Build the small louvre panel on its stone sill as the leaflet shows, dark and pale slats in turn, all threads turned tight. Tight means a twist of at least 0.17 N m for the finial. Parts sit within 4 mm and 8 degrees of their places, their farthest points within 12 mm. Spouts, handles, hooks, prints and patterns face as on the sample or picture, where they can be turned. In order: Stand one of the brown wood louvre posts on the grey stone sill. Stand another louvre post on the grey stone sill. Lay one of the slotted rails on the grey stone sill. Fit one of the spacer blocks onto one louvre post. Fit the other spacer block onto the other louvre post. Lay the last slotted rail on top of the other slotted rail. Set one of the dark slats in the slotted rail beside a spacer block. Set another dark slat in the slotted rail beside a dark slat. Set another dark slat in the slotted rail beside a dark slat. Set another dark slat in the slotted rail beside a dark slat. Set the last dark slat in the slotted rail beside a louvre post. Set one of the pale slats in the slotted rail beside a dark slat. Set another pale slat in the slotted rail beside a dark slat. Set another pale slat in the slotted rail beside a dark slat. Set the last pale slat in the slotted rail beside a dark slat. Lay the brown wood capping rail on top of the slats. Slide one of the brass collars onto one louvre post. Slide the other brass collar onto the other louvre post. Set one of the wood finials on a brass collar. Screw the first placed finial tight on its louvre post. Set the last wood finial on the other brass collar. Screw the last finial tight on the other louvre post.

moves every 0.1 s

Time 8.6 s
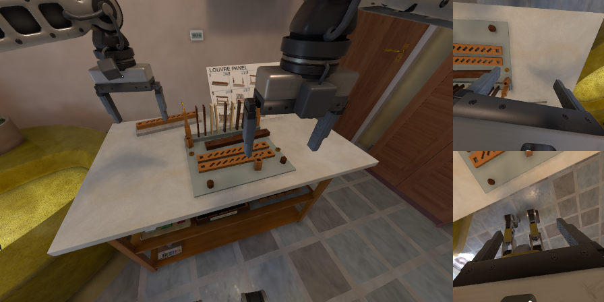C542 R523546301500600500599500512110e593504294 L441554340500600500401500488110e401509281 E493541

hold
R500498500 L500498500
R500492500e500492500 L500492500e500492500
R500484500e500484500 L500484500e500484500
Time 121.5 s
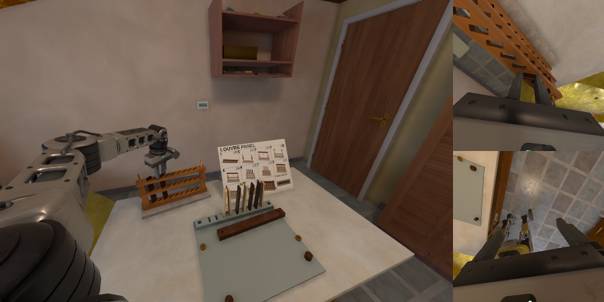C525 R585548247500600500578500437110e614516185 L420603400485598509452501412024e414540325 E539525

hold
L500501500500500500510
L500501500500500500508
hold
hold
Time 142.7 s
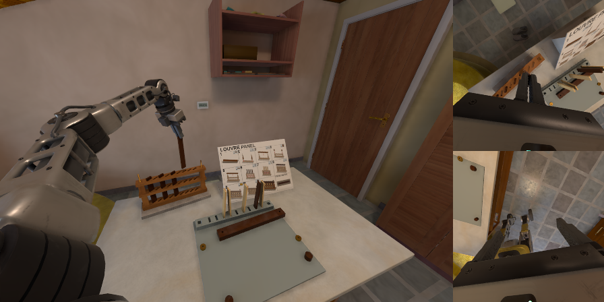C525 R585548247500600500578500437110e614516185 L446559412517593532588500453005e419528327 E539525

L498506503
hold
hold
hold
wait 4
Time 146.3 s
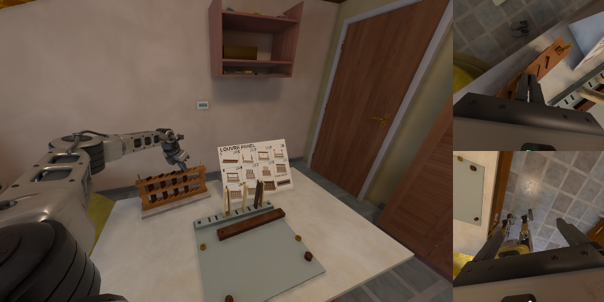C525 R585548247500600500578500437110e614516185 L445603412518593533588500453005e416540326 E539525

L500501500500500500510
L500501500500500500508
hold
hold
L500499500
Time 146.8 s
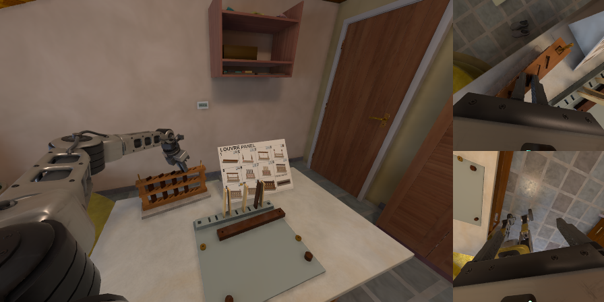C525 R585548247500600500578500437110e614516185 L445603412518593533588500453013e416540326 E539525

L500496500
L500493500
L500487500
L502482500500501500500
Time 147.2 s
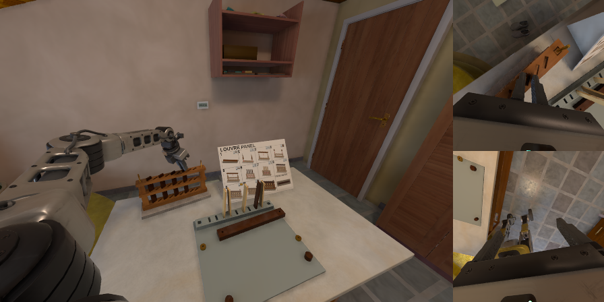C525 R585548247500600500578500437110e614516185 L445600412518593533588500453013e415539325 E539525

L511479497501503499500
L523480494501505499523
L538486490502509498500
L551492488502512497500e506495503
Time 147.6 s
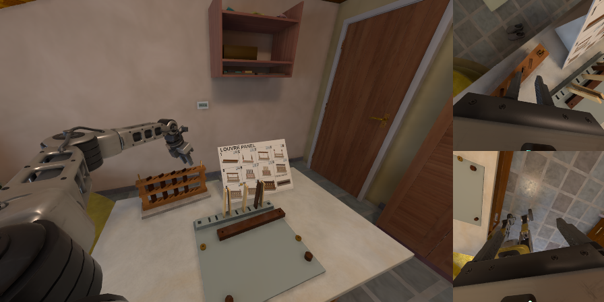C525 R585548247500600500578500437110e614516185 L455592410522592533584500446036e415538325 E539525

L556497486502513497500e509495505
L557498485503513497500e511496507
L557500485503513497500
L557499485502514496500
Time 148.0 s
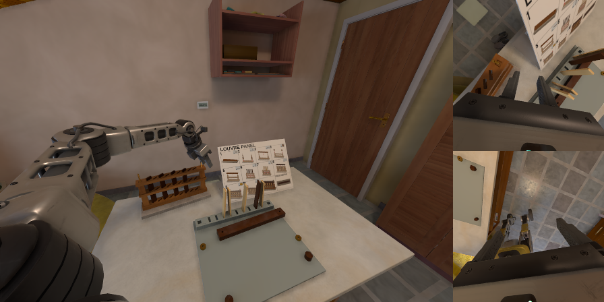C525 R585547247500600500578500437110e614516185 L479591404532589532572499431036e419536328 E539525

L557499485502514496500
L556499485503513497500
L557499485503513497500
L557499485502513497500
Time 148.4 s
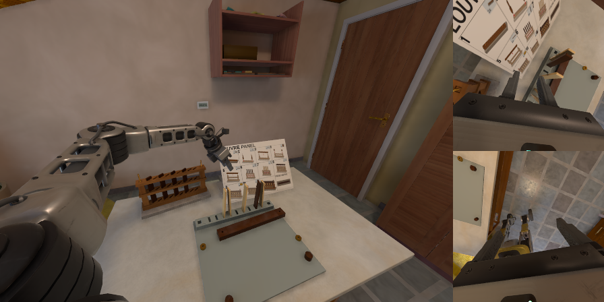C525 R585547247500600500578500437110e614516185 L503591397542586527557499418036e428536333 E539525

L556500485502513496500
L555501485503513496500e530499509
L552504486503513497500
L546506488502511497500
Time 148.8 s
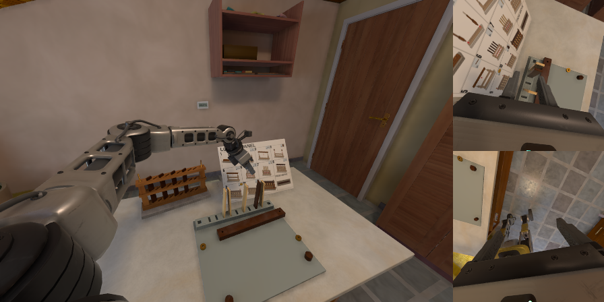C525 R585547247500600500578500437110e614516185 L524591392550584522542499409036e442536337 E539525

L530510491501507498500
L515511496501504499500
L505508499
hold
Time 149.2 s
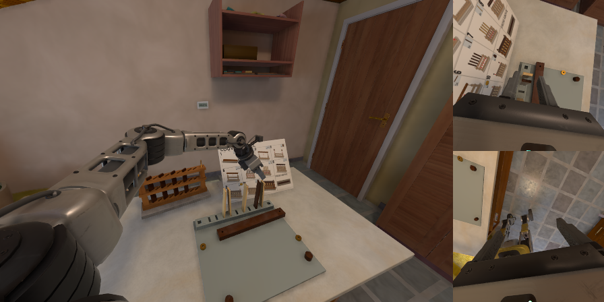C525 R585547247500600500578500437110e614516185 L536595389554582519532500405036e448539338 E539525

hold
hold
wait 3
L500506500501500500500
L500513500
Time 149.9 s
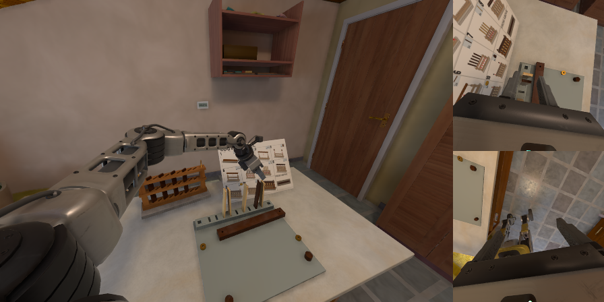C525 R585547247500600500578500437110e614516185 L536596389554582519533501405036e448539338 E539525

L500519499
L500520500
L500516500501500500500
L500510500
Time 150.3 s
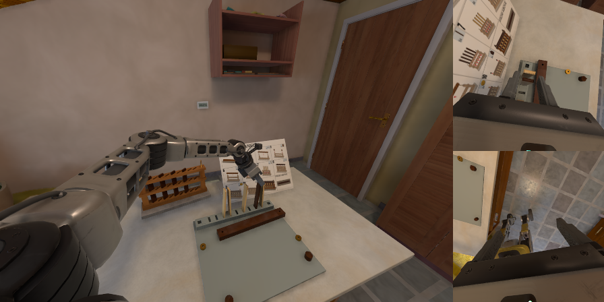C525 R585547247500600500578500437110e614516185 L536604389554582520533501405036e448542338 E539525

L500505499
hold
hold
L500500500500500500482
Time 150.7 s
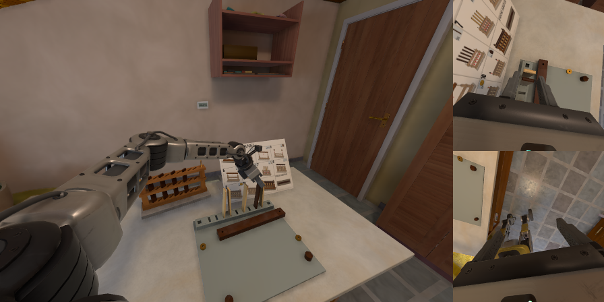C525 R585547247500600500578500437110e614516185 L536605388554582520533502405036e448543338 E539525

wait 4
L500500500500500500493
hold
hold
L500494500
L501487500
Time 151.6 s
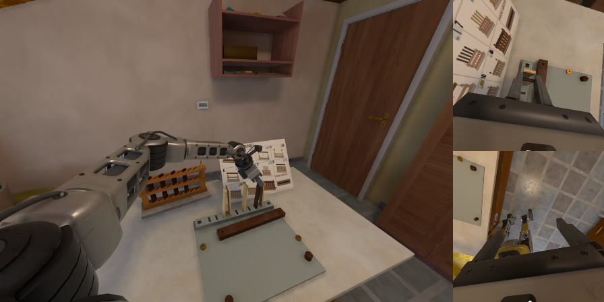C525 R585547247500600500578500437110e614516185 L536605388554582520533502405024e448542338 E539525

L501476500
L501468500
L496463498500496500500
L489463496500491500500
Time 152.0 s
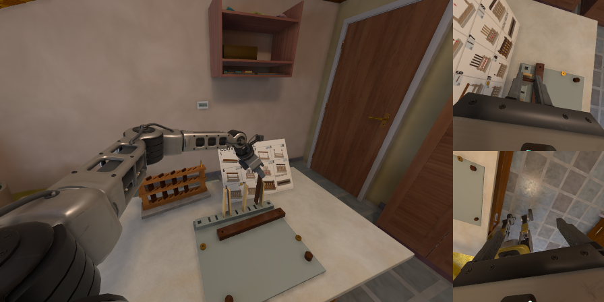C525 R585547247500600500578500437110e613516185 L535592388553582521535502406024e446537337 E539525

L484467501500487500500
L482472510500483500500
L481478516500481500500e493484497
L481482518500481499500
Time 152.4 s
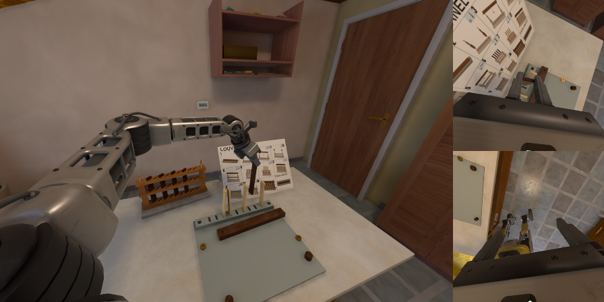C525 R585547247500600500578500437110e614516185 L528579391547582533555502417024e440530336 E539525

L481484520500481499500
L480486521500480500500
L481487522501480500500
L481488521501481500500
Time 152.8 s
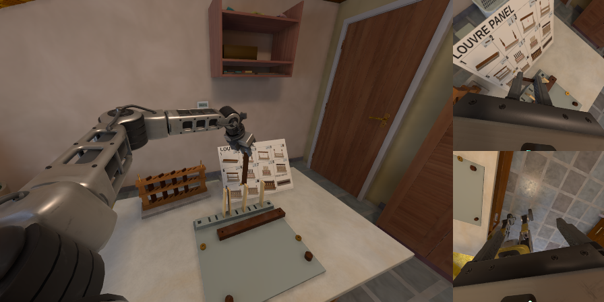C525 R585547247500600500578500437110e614516185 L521574399538581544575501434024e439527335 E539525

L480488520501481500500
L480488519500481500500
L480488518500481500500
L479487516501481500500
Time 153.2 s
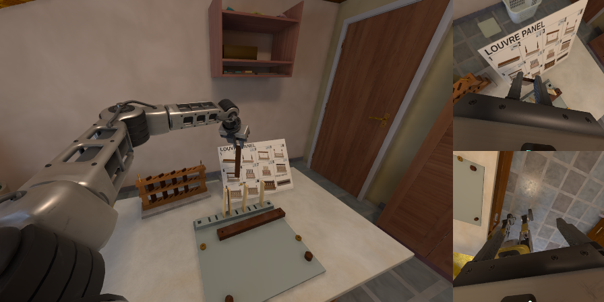C525 R585547247500600500578500437110e614516185 L511568408522581554592501460024e441525335 E539525

L478488515501481500500
L477488514501480500500
L478488513500480500500
L478488511500481500500
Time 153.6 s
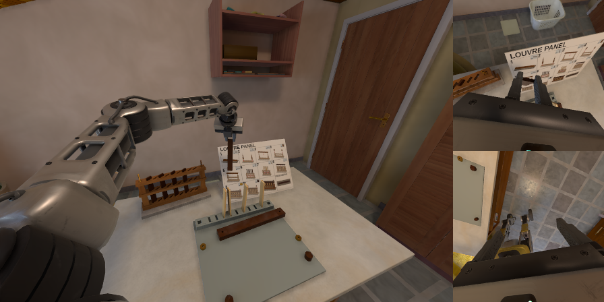C525 R585547247500600500578500437110e614516185 L503563414508580559599501485024e443523335 E539525

L476488510501481500500
L475488509501481500500
L475488507500481500500
L475487505500481501500e509491499
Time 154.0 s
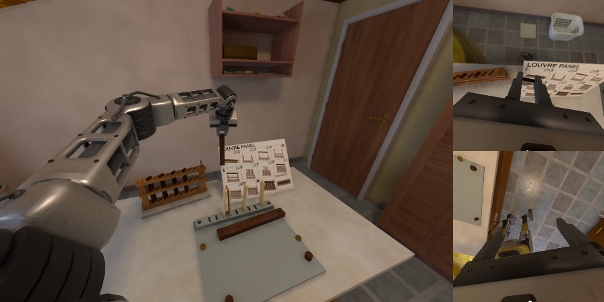C525 R585547247500600500578500437110e614516185 L491558418489580559599501517024e446521335 E539525

L475488504501481501500
L475488503501481500500
L473488501500481500500
L473488500500481500500
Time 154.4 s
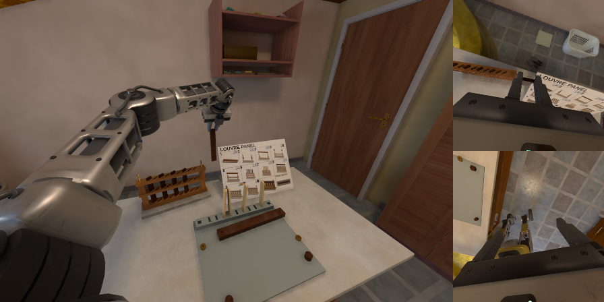C525 R585547247500600500578500437110e614516185 L481553419475580555591501541024e449518335 E539525

L473490499501481501500
L474492499501481501500
L474494499500480500500
L473497499500480500500
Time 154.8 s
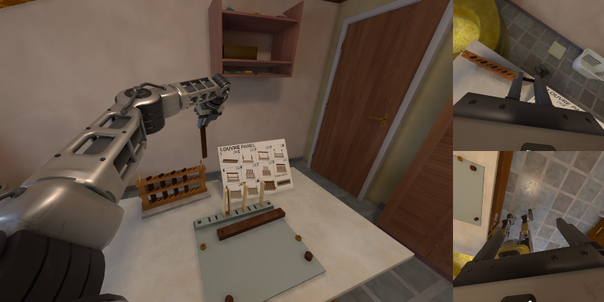C525 R585547247500600500578500437110e614516185 L468549419458579544574501568024e453517335 E539525

L474502499501481501500
L475508499501482501500
L479517499500485500500
L484525499500488500500
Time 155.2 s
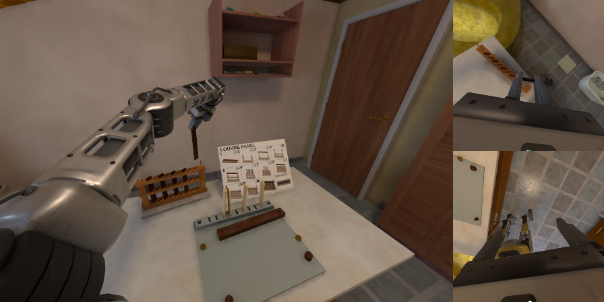C525 R585547247500600500578500437110e613516185 L458552418448579533553501585024e457520336 E539525

L491524500500493500500
L496518500
L499509499
L500503500500500500500
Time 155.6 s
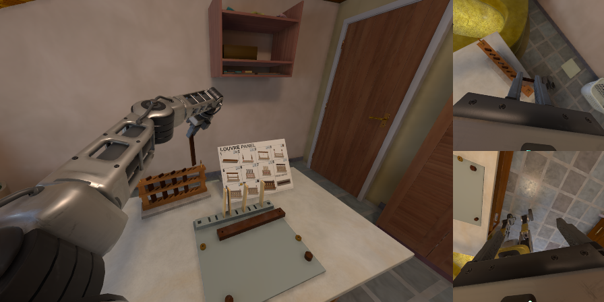C525 R585547247500600500578500437110e614516185 L455560418445579529548501588024e456523336 E539525

hold
L501500500
hold
hold
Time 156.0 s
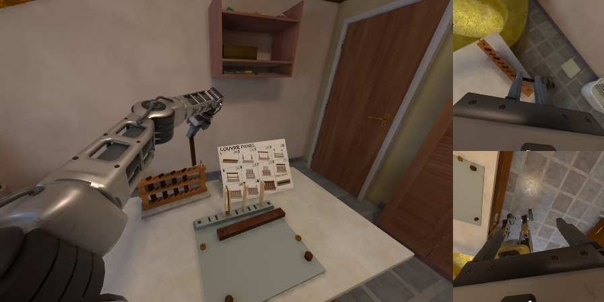C525 R585547247500600500578500437110e614516185 L455560418445579529548501588024e456523336 E539525

hold
hold
L501505500
L501509499
L501510499499499501500
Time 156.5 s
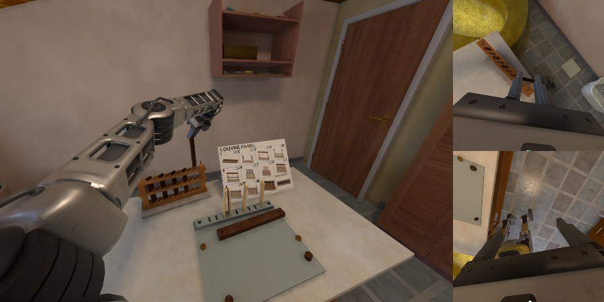C525 R585547247500600500578500437110e614516185 L456561418445579529548501588024e456524337 E539525

L500508500
L501507500
L500508500
L500514500
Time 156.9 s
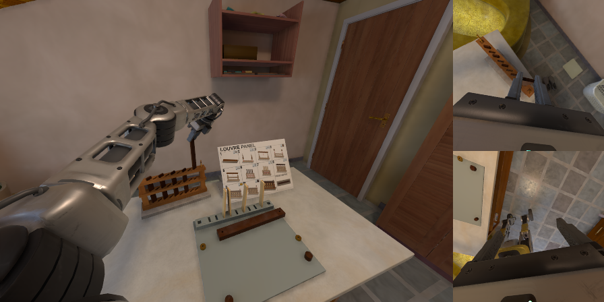C525 R585547247500600500578500437110e613516185 L456565418445578528547502588024e457526337 E539525

L500520500
L500523500
L499523500
L499520499
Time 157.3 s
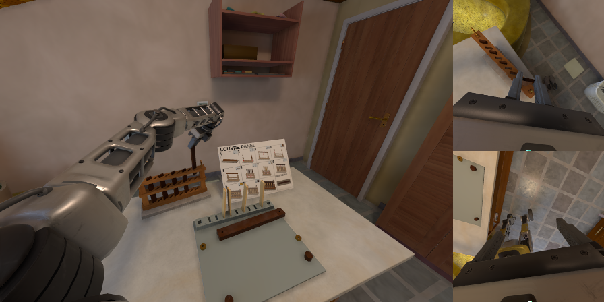C525 R585547247500600500578500437110e614516185 L456573418444578528547502588024e455529338 E539525

L500517499
L500514500
L500514500
L500517500
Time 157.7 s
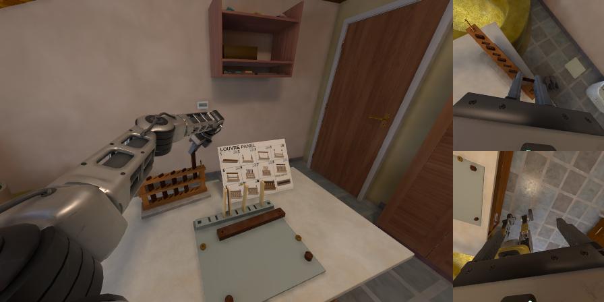C525 R585547247500600500578500437110e614516185 L456581418444578528547502588024e454532338 E539525

L500521500
L500524500
L500524500
L500521500
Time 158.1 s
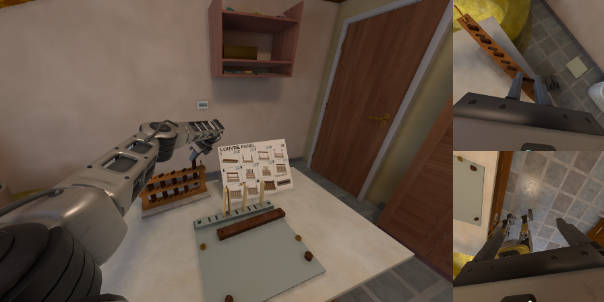C525 R585547247500600500578500437110e614516185 L456591418444578528547502588024e455537338 E539525

L500519500
L501515500
L501513499
L500513499501500499500
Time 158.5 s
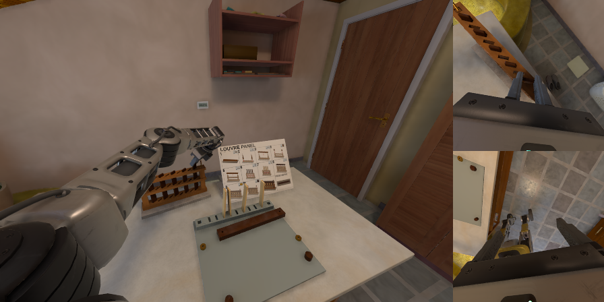C525 R585547247500600500578500437110e614516185 L456597418445578528547502588024e456540338 E539525

L499513499
L499510500
L500507500
hold
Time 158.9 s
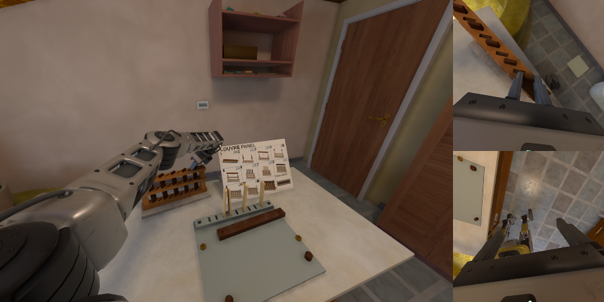C525 R585547247500600500578500437110e614516185 L455602417445579529547501588024e456542338 E539525

hold
hold
L500501500500500500510
L500501500500500500508
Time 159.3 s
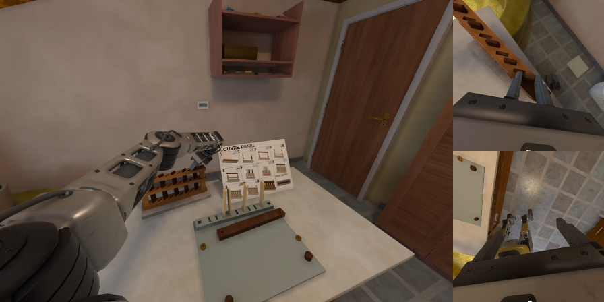C525 R585547247500600500578500437110e614516185 L456602417445578529547501588033e456542338 E539525

hold
L500497500
L500493500
L500487500
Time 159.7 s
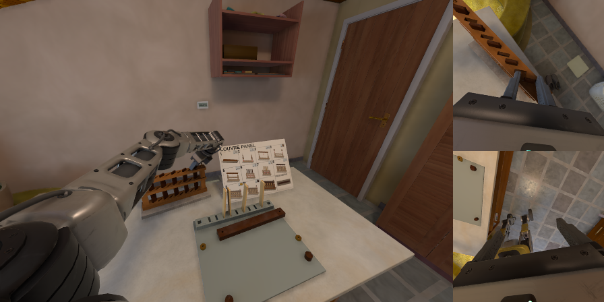C525 R585547247500600500578500437110e614516185 L456601417445578529547501588032e455541338 E539525

L500481499
L505473494500497499500
L511470488500494498505
L520474479499489496500e502481498
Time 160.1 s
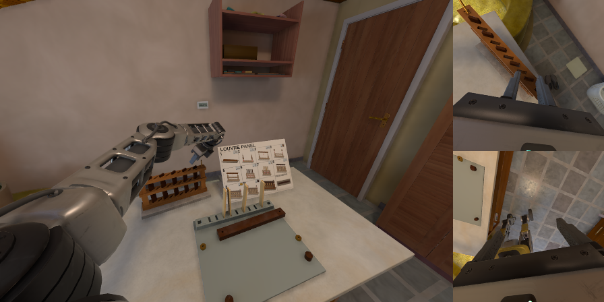C525 R585547247500600500578500437110e614516185 L458591415445579527543500590037e453536338 E539525

L526482471499485494500
L530489467499483494500
L530494467499483494500
L531497468499483494500
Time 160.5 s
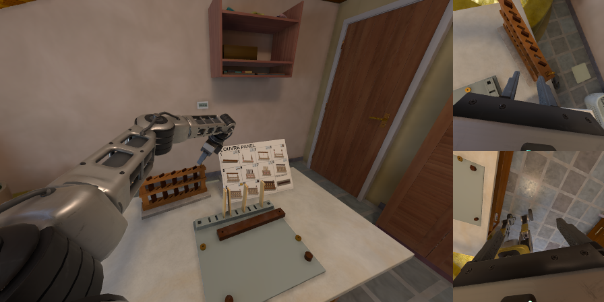C525 R585548247500600500578500437110e614516185 L470585402448584513521498598037e455531338 E539525

L530500468499483494500
L530502467499483494500
L530504467500483494500
L531507468500483494500
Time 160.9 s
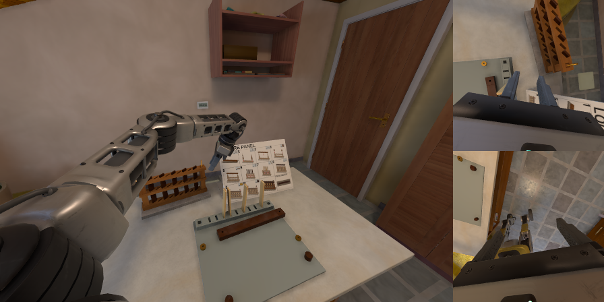C525 R585548247500600500578500437110e614516185 L483586388453589501496497600037e457531338 E539525

L530511469499483494500
L527517473499485495500
L521522478499489496500
L513520487499493497500
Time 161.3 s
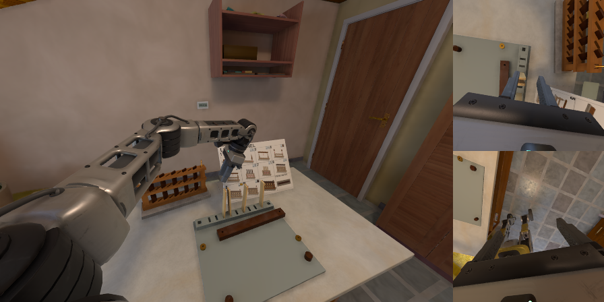C525 R585548247500600500578500437110e614516185 L494592376461592491475499597037e459534338 E539525

L505515495
L501508499500499499500
hold
hold
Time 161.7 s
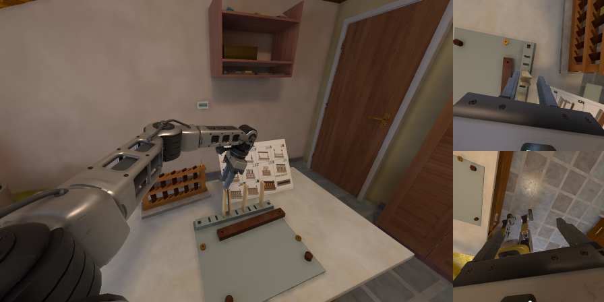C525 R585548247500600500578500437110e614516185 L496597375463592489472500596037e459536338 E539525

hold
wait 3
L501506500500498500500
L502512500500496500500
L501518500500496500500
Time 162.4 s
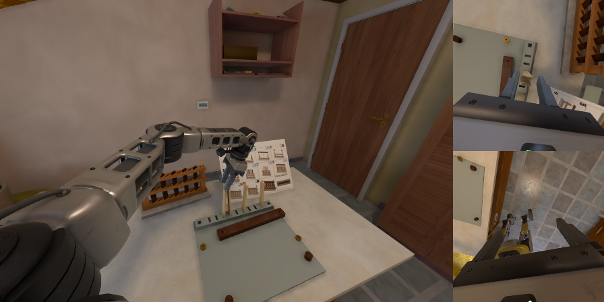C525 R585548247500600500578500437110e614516185 L496600375463592488469500595037e460537338 E539525

L500519500500497500500
L500515500
L501510500
L500505500
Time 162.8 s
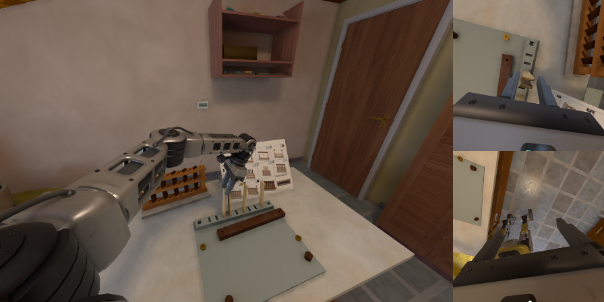C525 R585548247500600500578500437110e614516185 L496605375463592487467500594037e461540338 E539525

hold
hold
L500500500500500500482
hold
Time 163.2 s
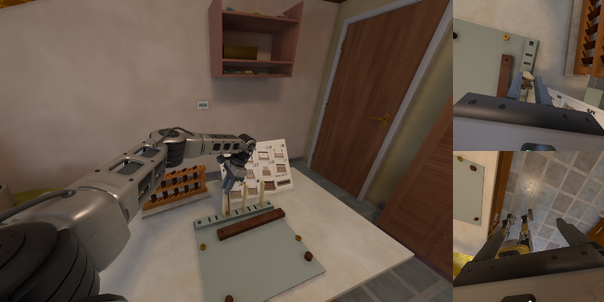C525 R585548247500600500578500437110e614516185 L496606375463592487467500594024e461540338 E539525

hold
hold
L501500500500500500493
hold
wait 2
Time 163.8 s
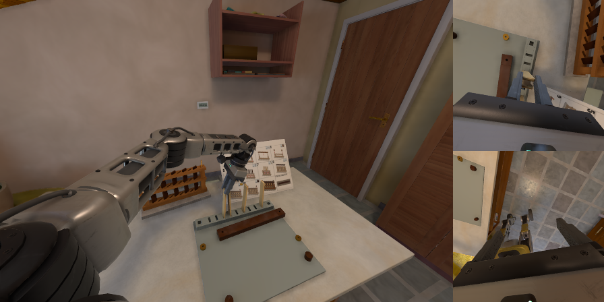C525 R585548247500600500578500437110e614516185 L496606375463592487467500594024e461540338 E539525

L500494500
L501487500
L501476501
L499468501
